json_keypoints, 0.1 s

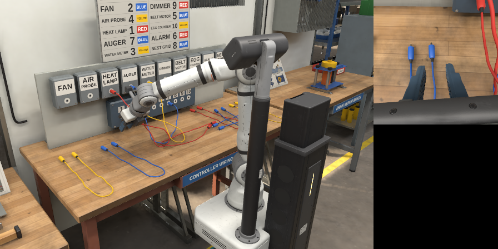R 465 299 112, 64 6 -77, 11 -99 1, 30. Base. Camera -616 932 661, 68 -61 -40, -67 -75 1
{"arm": {"points": [388.1, 291.5, 204.2, 462.2, 323.6, 112.0, 467.6, 274.2, 112.6]}, "base": [0.0, 0.0, 0.000]}

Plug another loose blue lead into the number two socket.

{"arm": {"points": [405.9, 301.8, 171.6, 480.0, 334.7, 79.7, 485.6, 285.4, 80.0]}}
